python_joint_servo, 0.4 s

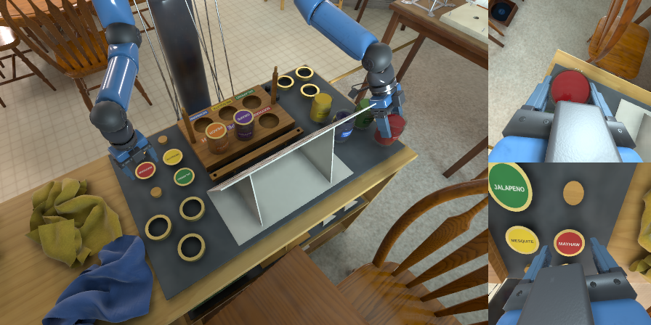R joints 25 4 91 0 -95 -40, 426 -375 48, 0 0 -100, 26 -97 0, 78. L joints 9 38 41 -5 -44 8, 751 338 93, 55 15 -82, 26 -97 0, 68. Torso joints 777. Base. Camera 974 -312 723, -48 26 -84, 53 85 -4
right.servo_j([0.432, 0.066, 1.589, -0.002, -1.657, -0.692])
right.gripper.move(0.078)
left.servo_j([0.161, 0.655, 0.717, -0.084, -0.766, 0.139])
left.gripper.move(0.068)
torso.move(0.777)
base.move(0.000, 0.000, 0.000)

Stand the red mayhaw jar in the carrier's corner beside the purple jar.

right.servo_j([0.435, 0.064, 1.591, -0.001, -1.656, -0.694])
left.servo_j([0.128, 0.569, 0.974, -0.124, -0.943, 0.222])
left.gripper.move(0.059)
